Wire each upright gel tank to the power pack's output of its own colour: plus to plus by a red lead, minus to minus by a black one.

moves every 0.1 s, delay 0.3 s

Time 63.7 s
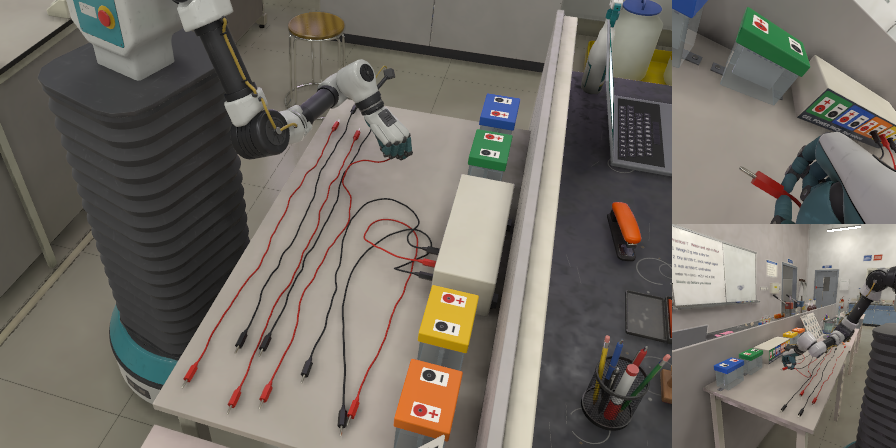C542 R535741575505600499572496431000t517537605i519554607m507545563r490543556l478542551e459692534

R504500459496520499500
R503499460496520500500
R502499461496520500500
R501499461496520500500
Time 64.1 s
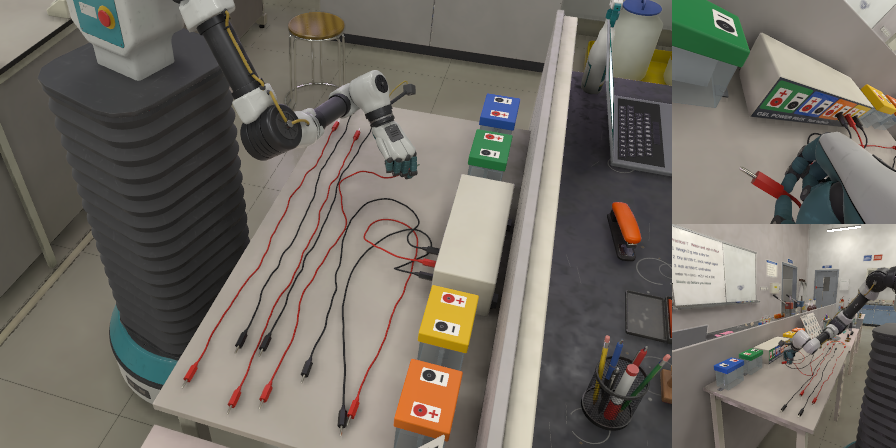C542 R538741557505600494550492414000t517537605i519554607m507545563r490543556l478542551e466684525

R499500462495520500500
R498499463495520500500
R497499465495520500500
R496499466495519500500
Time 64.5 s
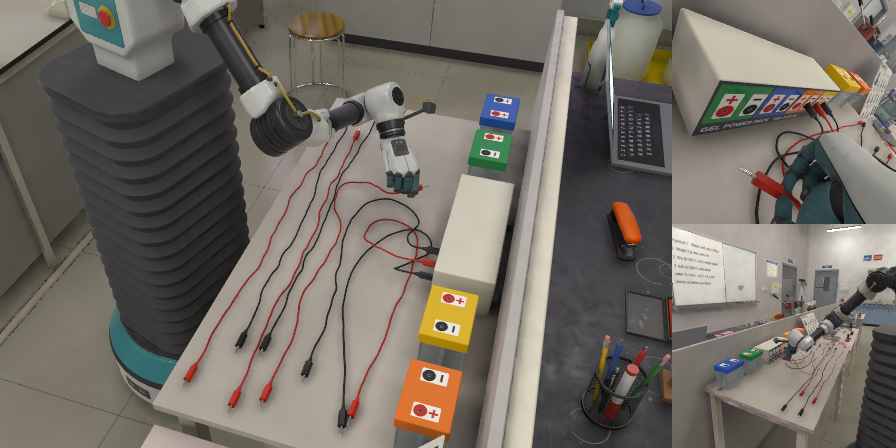C542 R539741541503599488525487404000t517537605i519554607m507545563r490543556l478542551e471677520

R494499467495520500500
R493498468496520500500
R493498470496519500500
R495498472496517500500
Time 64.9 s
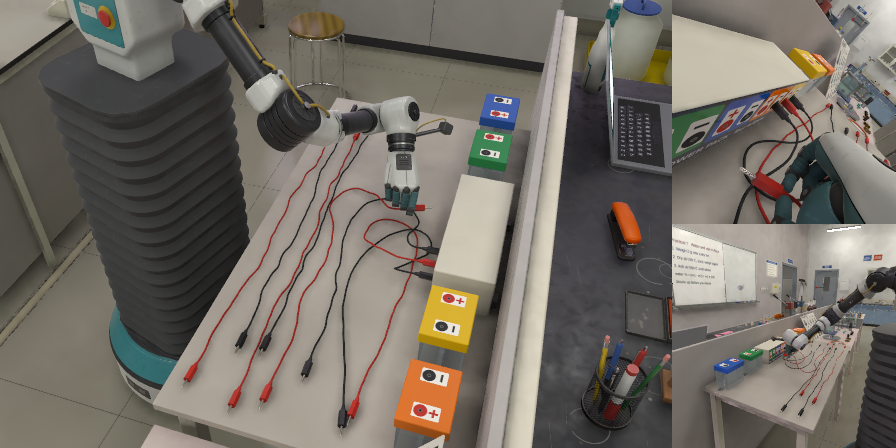C542 R539742526499598481498481402000t517537605i519554607m507545563r490543556l478542551e475672518

R499498476497515500500
R504498482498511500500
R508498487498507500500
R508498493
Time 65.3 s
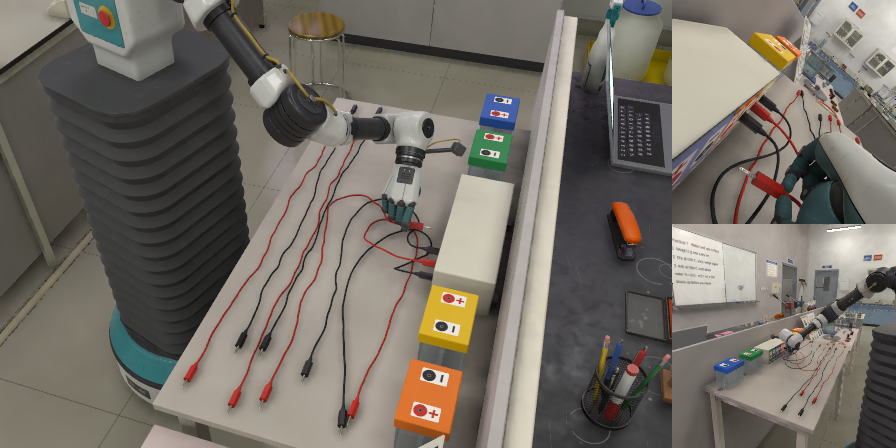C542 R536742513494597477473476407000t517537605i519554607m507545563r490543556l478542551e478669518

R507498497
hold
hold
hold
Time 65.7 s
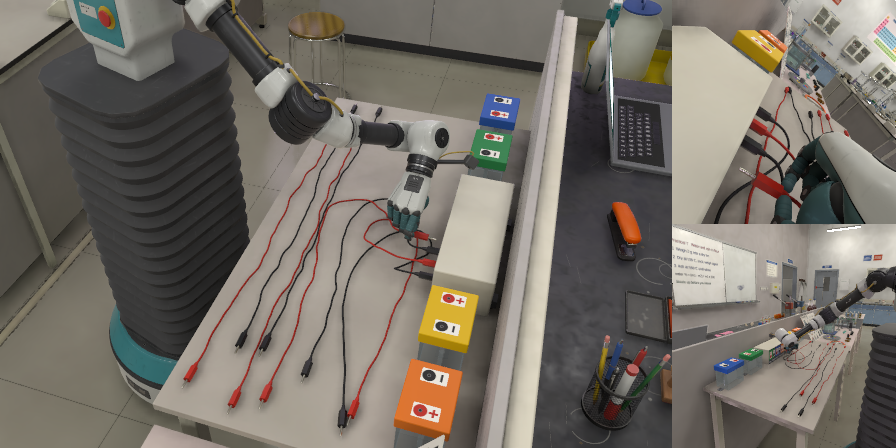C542 R539742507491596475462474411000t517537605i519554607m507545563r490543556l478542551e480671522

hold
hold
hold
R500497501
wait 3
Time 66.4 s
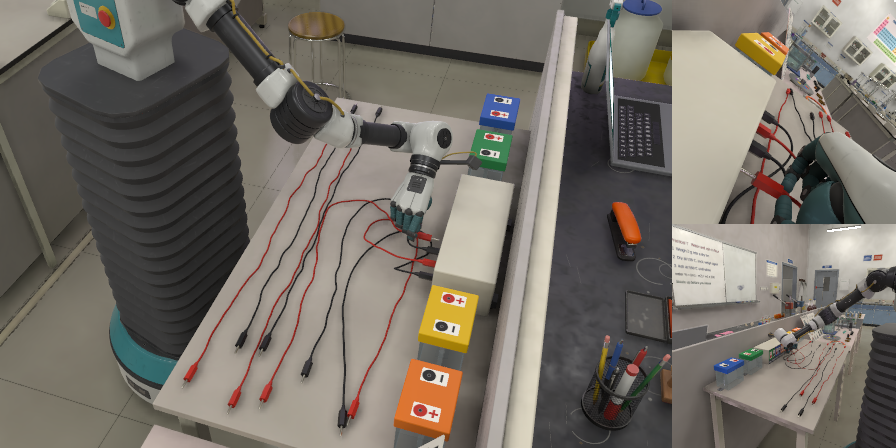C542 R540742507491596475463474411000t517537605i519554607m507545563r490543556l478542551e481671523

R499498501
R501498502
R503499501
R504499501
R504498499
R504498499
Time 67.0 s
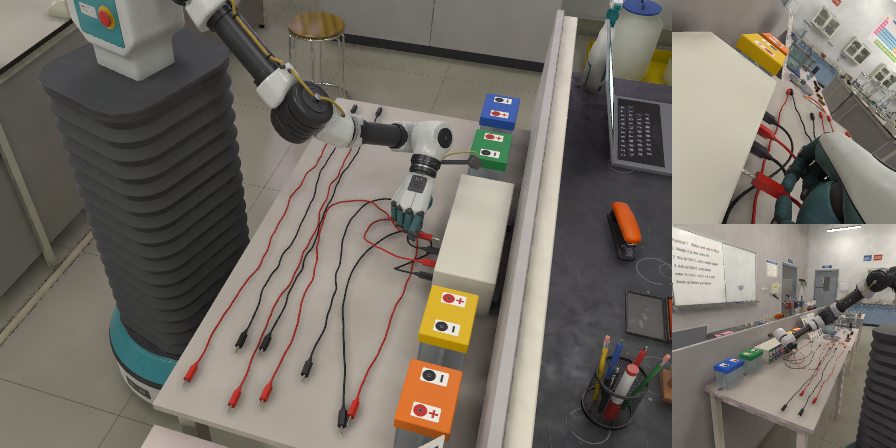C542 R541742507491596475463474411000t517537605i519554607m507545563r490543556l478542551e481672524

R504497499
R503498499
R502497500
R501498500500500499500
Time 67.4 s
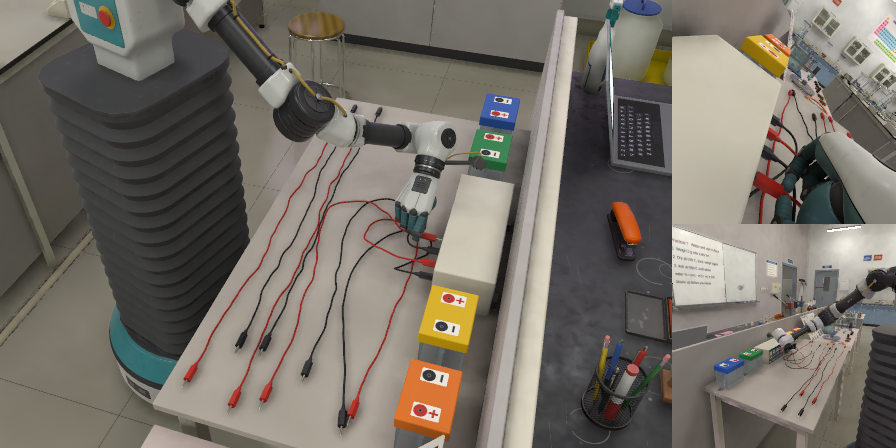C542 R543742507491596475463474411000t517537605i519554607m507545563r490543556l478542551e482673527

R500497501
hold
hold
R501498500
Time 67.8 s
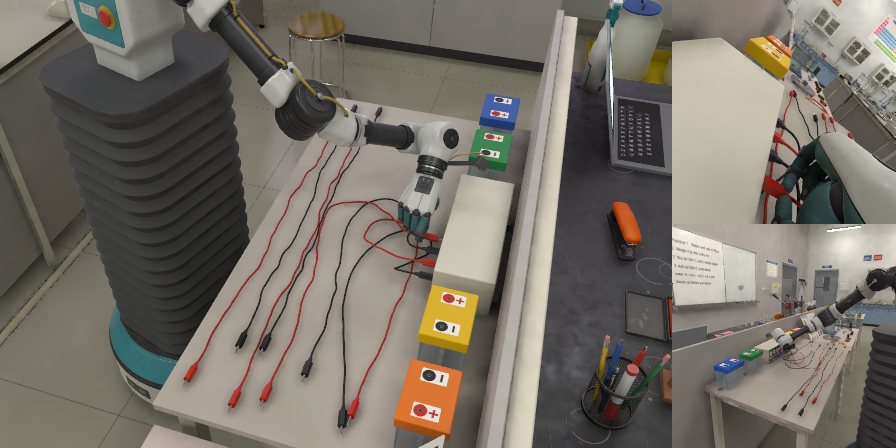C542 R544742506491596475463474411000t517537605i519555607m507545563r490543556l478542551e482673528

R504497499t501508496i501493496m500500501r500499501
R507497498t502511494i502490494
R509497498t502511495i502489494
R509497498t502511495m500500499r500501500
